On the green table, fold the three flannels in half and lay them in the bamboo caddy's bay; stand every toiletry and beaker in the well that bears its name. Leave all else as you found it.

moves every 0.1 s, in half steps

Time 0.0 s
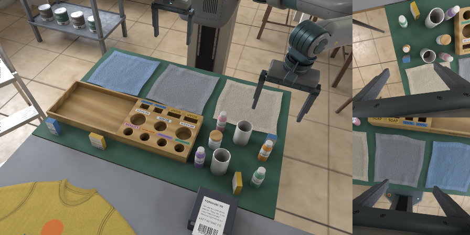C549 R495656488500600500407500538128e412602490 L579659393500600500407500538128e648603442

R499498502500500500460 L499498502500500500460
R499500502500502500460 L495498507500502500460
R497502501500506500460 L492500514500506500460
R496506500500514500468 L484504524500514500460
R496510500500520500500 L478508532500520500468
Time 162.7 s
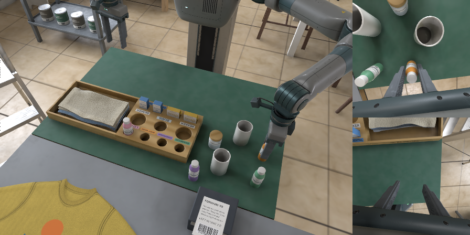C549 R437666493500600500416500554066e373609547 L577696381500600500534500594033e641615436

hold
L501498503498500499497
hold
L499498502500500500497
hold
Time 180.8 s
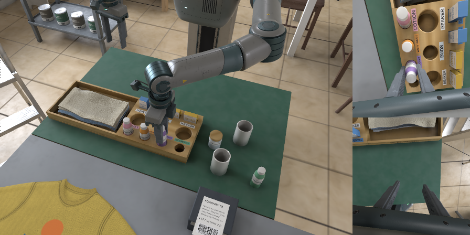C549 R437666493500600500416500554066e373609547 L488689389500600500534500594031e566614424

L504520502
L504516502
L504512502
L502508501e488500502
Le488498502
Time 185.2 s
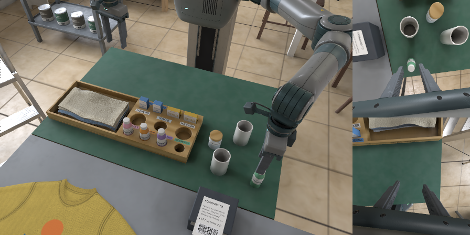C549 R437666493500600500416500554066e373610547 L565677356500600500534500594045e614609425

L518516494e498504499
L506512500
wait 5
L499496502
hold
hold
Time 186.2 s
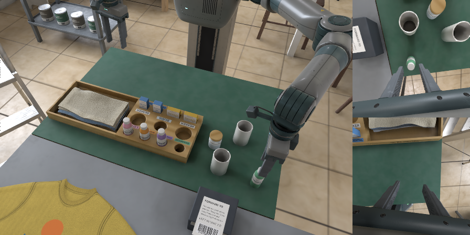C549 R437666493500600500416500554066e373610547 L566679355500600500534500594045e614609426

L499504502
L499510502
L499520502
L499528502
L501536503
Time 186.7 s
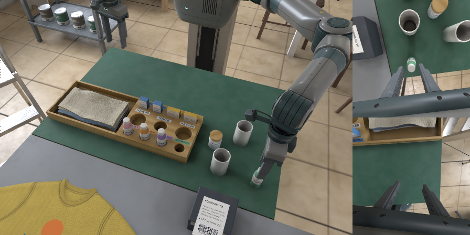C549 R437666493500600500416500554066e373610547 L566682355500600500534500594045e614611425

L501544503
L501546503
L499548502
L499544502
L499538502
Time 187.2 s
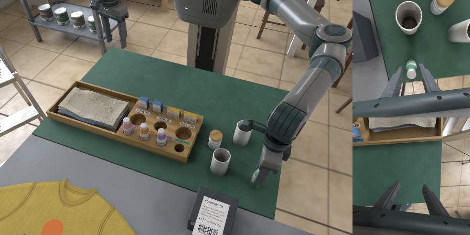C549 R437666493500600500416500554066e373610547 L566692355500600500534500594045e614616425

L501528503
L501520503
hold
hold
hold
hold
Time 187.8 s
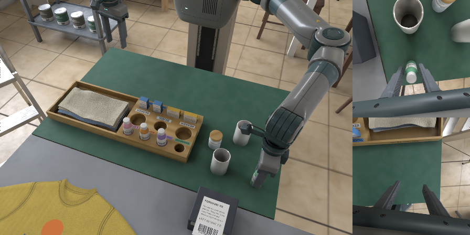C549 R437666493500600500416500554066e373610547 L566696355500600500534500594045e614618425

L499498502500500500497
hold
L499498502500500500497
hold
L501498503500500500497
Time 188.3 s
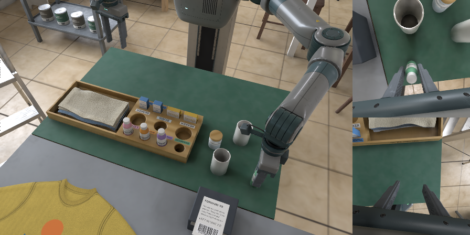C549 R437666493500600500416500554066e373610547 L565696355500600500534500594039e614618425

hold
L501498503500500500497
hold
L502498501500500500497
hold
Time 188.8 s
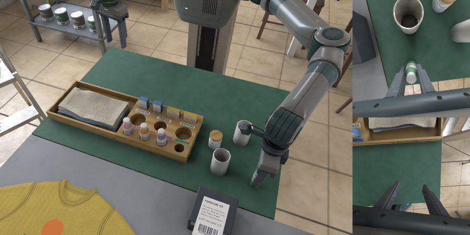C549 R437666493500600500416500554066e373610547 L566696355500600500534500594031e614619425

L501498503500500500497
hold
L501498503500500500497
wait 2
L499494502
L499492502
L499484502
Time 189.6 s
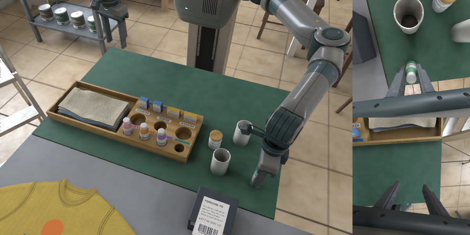C549 R437666493500600500416500554066e373610547 L565696355500600500534499594031e614618425

L501478503
L501464503e494480500
L501450503
L501438503
L501432503
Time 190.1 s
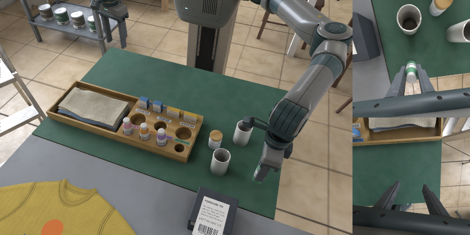C549 R437666493500600500416500554066e373610547 L566687355500600500534500594031e614614425

L501430503
L499430502
L497430503
L491430507
L469442517e478468500
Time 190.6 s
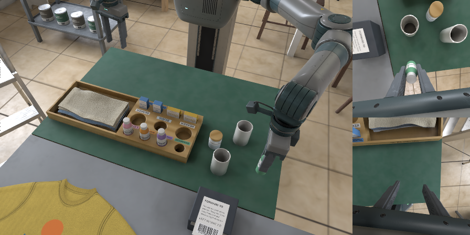C549 R437666493500600500416500554066e373610547 L565673355500600500534500594031e613608425

L445458529
L423476539
L410488545
L405494547
L405498547e451494493
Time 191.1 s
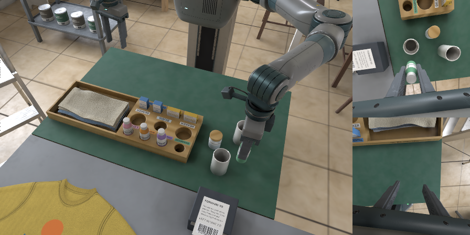C549 R437666493500600500416500554066e373610547 L548669363501600500534500594031e608604425

L405498547e447492493
L405496547
L404498549
L404498549
L405498547
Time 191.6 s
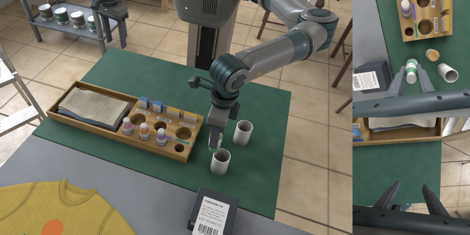C549 R437666493500600500416500554066e373610547 L527669372501600500534500594031e597603423

L405498547e432498497
L405498547e428494500
L406498548
L415506542
L429518535
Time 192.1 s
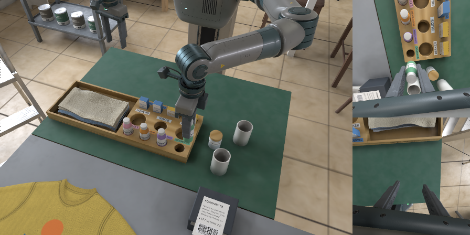C549 R437666493500600500416500554066e373610547 L508670381501600500534500594031e583602423

L453530524
L475536513
L491538507
L498538504
L501538503
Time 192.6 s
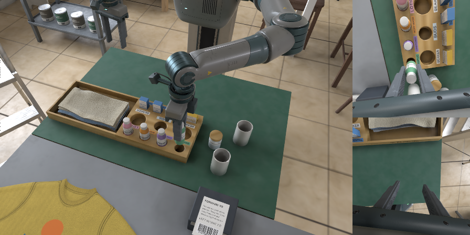C549 R437666493500600500416500554066e373610547 L503678384501600500534499594031e578606423

L502536501e496518498
L504534502
L504528502
L503522503
L502514501
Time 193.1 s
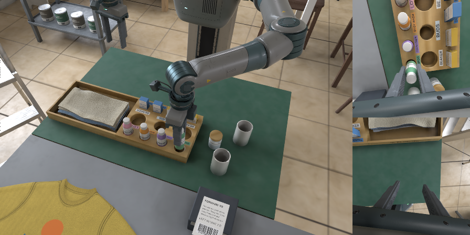C549 R437666493500600500416500554066e373610547 L503684384501600500534499594031e579610422

L502508501
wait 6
L504498502
hold
hold
hold
hold
L502498501
L502500501
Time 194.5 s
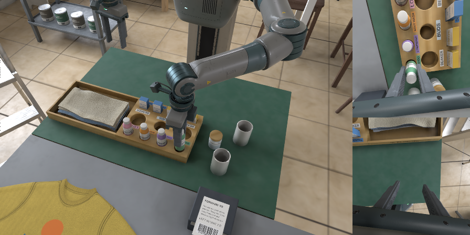C549 R437666493500600500416500554066e373610547 L503685384500600500534499594031e579610422

L502504501
L502508501
L502512501
L501514503
L501518503
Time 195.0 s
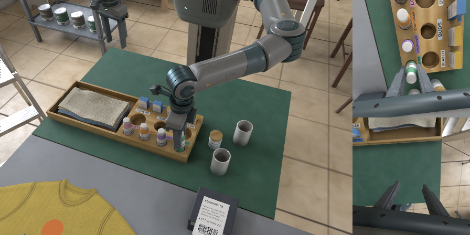C549 R437666493500600500416500554066e373610547 L503688384500600500534499594031e579612422

L501518503
L502520501
L504518502
L504516502
L504512502
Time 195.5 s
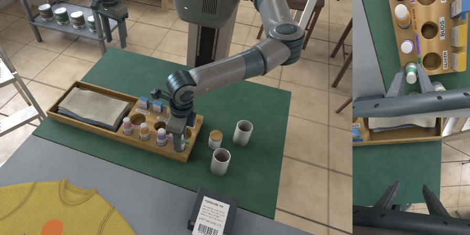C549 R437666493500600500416500554066e373610547 L503692384500600500534499594031e579614422

L502508501
hold
hold
hold
L501498503500500500527
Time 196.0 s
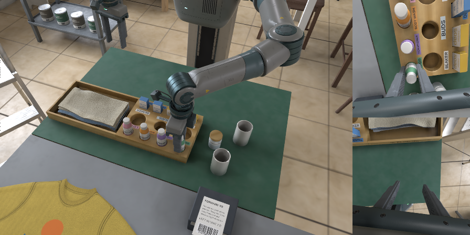C549 R437666493500600500416500554066e373610547 L503693383500600500534499594032e578615422

hold
hold
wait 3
L502490501
L502480501
L502466501
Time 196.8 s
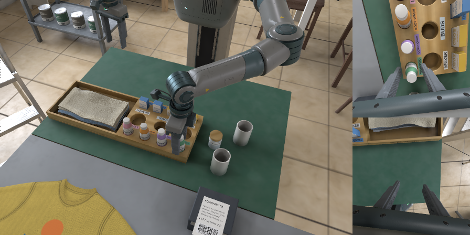C549 R437666493500600500416500554066e373610547 L503691383501600500534499594058e578615422

L504456502e495472502
L504444502e498470504
L504434502e496462505
L505426504500496500500e500466504
L511426505500492500500e505464504
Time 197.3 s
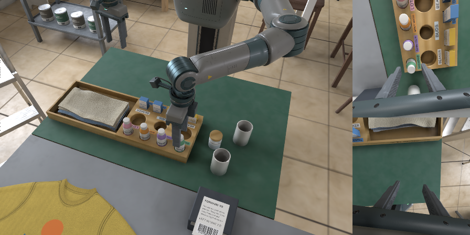C549 R437666493500600500416500554066e373610547 L503679384500600500533500594058e579608423

L524442510500482500500
L538464512500472500500
L548484516500464500500
L551496517500460500500
L551502517500460500500
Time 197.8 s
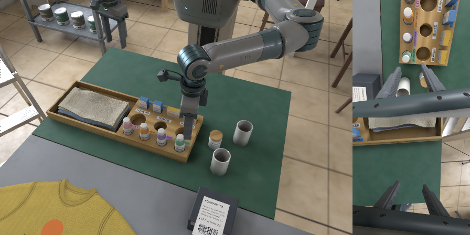C549 R437666493500600500416500554066e373610547 L511673386500600500512500599058e587603423

L551504517500460500500
L551504517500460500500
L551504517500460500500e546494504
L551504517502460501500
L551504519502460501500
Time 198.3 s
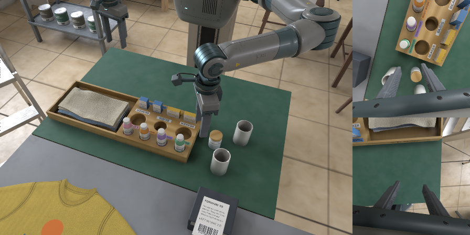C549 R437666493500600500416500554066e373610547 L522675390500600500482500598058e599602424

L551506517500460500500
L551504517500460500500
L551506517500460500500
L551508517500460500500
L545522517500464500500
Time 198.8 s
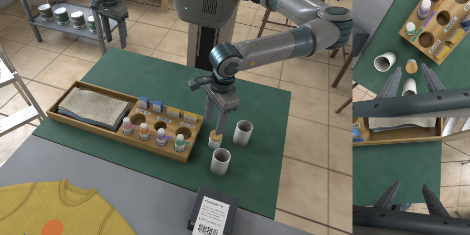C549 R437666493500600500416500554066e373610547 L532676393500600499455501589058e610602425

L536536513502472501500
L524544510502482501500
L511542505e501514498
L506532502e493510497
L501522503e493508497
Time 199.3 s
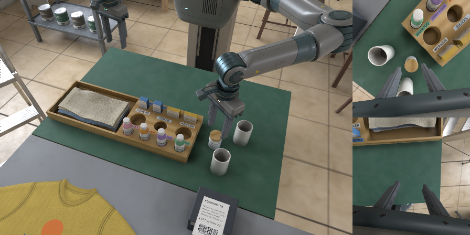C549 R437666493500600500416500554066e373610547 L536685394500600500446500584058e614606426

L501512503e493508497
Le494506498
hold
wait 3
L502502501
L502508501
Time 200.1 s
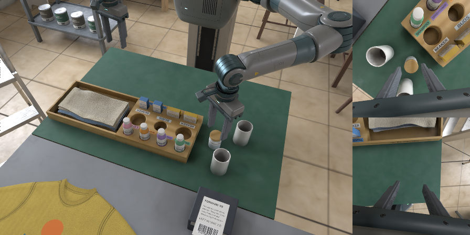C549 R437666493500600500416500554066e373610547 L536686394500600500446500584058e614606426

L502518501
L502524501
L501532503e493512495
L499536502
L499536502
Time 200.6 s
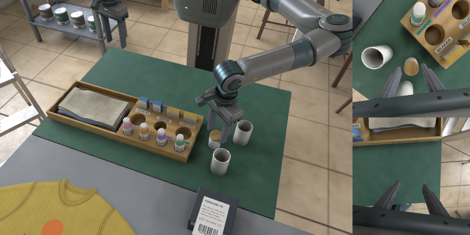C549 R437666493500600500416500554066e373609547 L536691394500600500446500584058e614608425

L500534500
L502526501
L502518501
hold
hold
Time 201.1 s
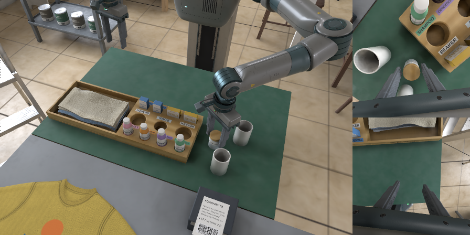C549 R437666493500600500416500554066e373609547 L536697394500600500446500584058e613611425

hold
hold
L501498503500500500497
hold
L502498501500500500497
hold
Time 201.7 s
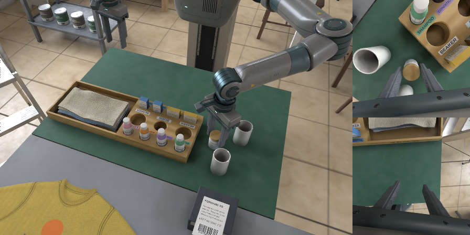C549 R437666493500600500416500554066e373609547 L536697394500600500446500584052e613611425

L502498501500500500497
hold
L501498503500500500497
hold
L499498502500500500497
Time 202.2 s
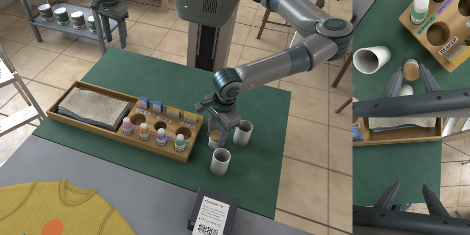C549 R437666493500600500416500554066e373609547 L536697394500600500446500584046e613611425

hold
L500498500500500500497
hold
L502500501500500500497
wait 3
L501496503
L501492503
L501486503
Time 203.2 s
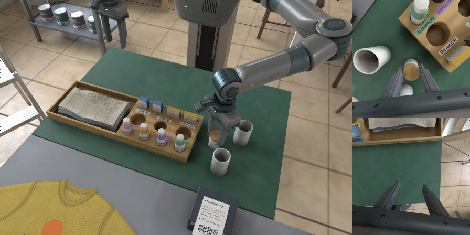C549 R437666493500600500416500554066e373609547 L535697394500600500446500584044e613611425

L501478503
L502464501
L502450501
L500438500
L499432502e498466504
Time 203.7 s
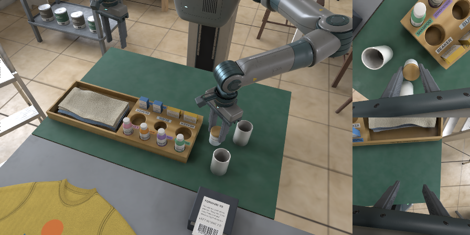C549 R437666493500600500416500554066e373609547 L535689394500600500446500584044e614608425

L496430505e492462503
L486432507
L460446513
L433464520
L411480526
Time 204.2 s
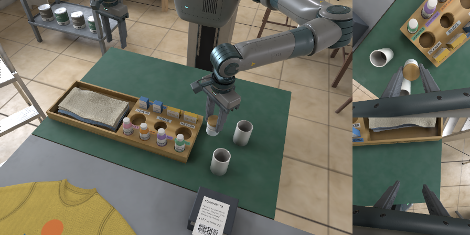C549 R437666493500600500416500554066e373609547 L530677395500600500446500584044e609601425

L403492531e408490487
L400496532
L398498531
L398498531
L398498531
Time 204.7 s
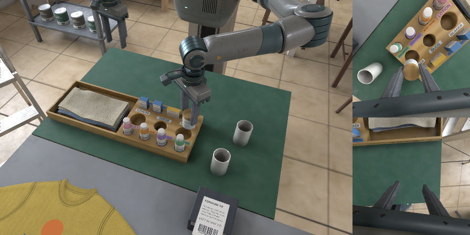C549 R437666493500600500416500554066e373609547 L509677401501600500446500584044e590600423

L398498531
L401500530e400502506
L412510528
L430520523
L455530514
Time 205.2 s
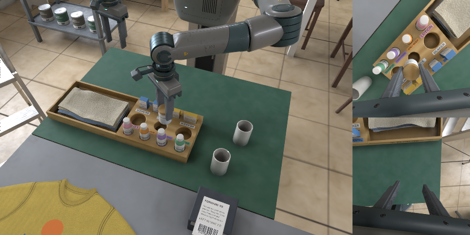C549 R437666493500600500416500554066e373609547 L489678407501600501446500584044e572601424

L477534508
L494532504
L501528503
L502522501
L502516501
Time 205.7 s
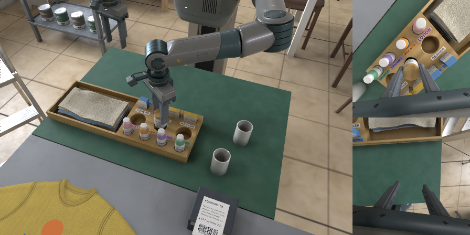C549 R437666493500600500416500554066e373609547 L486685408500600500446500584044e569605424

hold
hold
hold
hold
L503500499
hold
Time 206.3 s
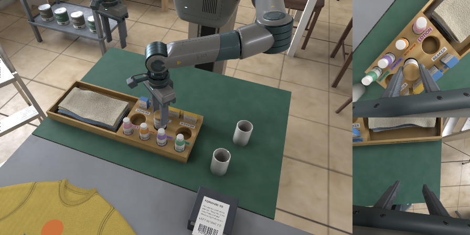C549 R437666493500600500416500554066e373609547 L486686408500600500446500584044e569606424

L503502499
L502504501
L502508501
L502510501
L504514502
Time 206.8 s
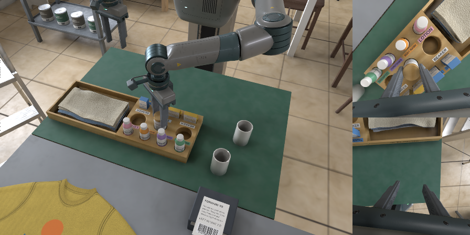C549 R437666493500600500416500554066e373609547 L486688407500600500446500584044e568607424

L504518502
L504520502
L502520501
L502518501e491506501
L502516501e491506501
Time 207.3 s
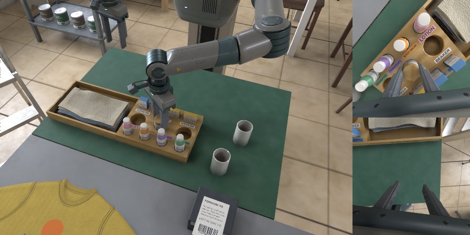C549 R437666493500600500416500554066e373609547 L486693407500600500446500584044e568609424

L502512501
L502508501
hold
hold
hold
L503500503500500500526
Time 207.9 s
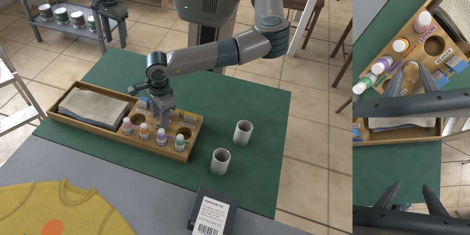C549 R437666493500600500416500554066e373609547 L486694407500600500446500584044e568610424

hold
hold
L502498501
hold
hold
L502490501
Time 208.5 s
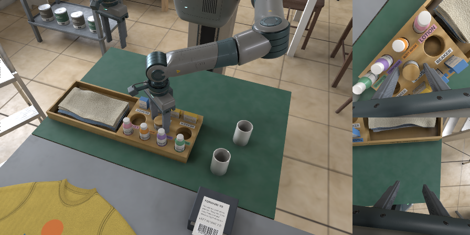C549 R437666493500600500416500554066e373609547 L486694407500600500446500584070e568610424

L504480502
L504466502
L504454502
L502440501
L502430501
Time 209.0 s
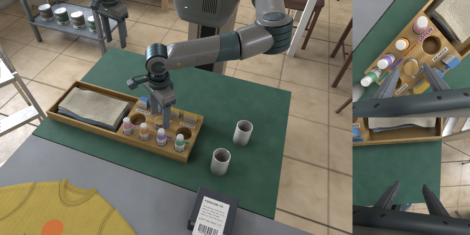C549 R437666493500600500416500554066e373609547 L486686407500600500446500584070e569606424

L508424501
L522426499e520458504
L552444496
L584468492
L606488490
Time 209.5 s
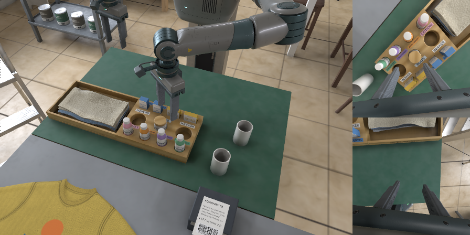C549 R437666493500600500416500554066e373609547 L495675407500600500446500584070e576599424

L618498489
L619500489e608500500
L619502489e604498505
L619502489
L619504489
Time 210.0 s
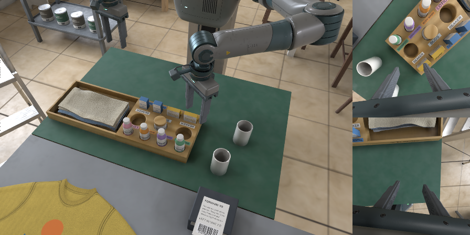C549 R437666493500600500416500554066e373609547 L519675404500600500446500584070e599599424

L619504489
L619504489
L619504489e598506526
L619502491
L617502490
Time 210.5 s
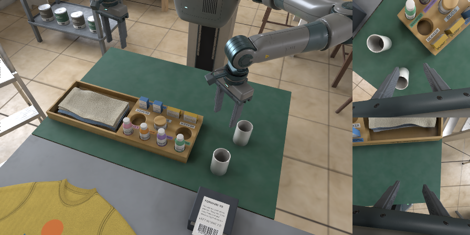C549 R437666493500600500416500554066e373609547 L544676401500600500446500584070e622600429

L614504491
L597510491
L572516493
L540518497
L518518499
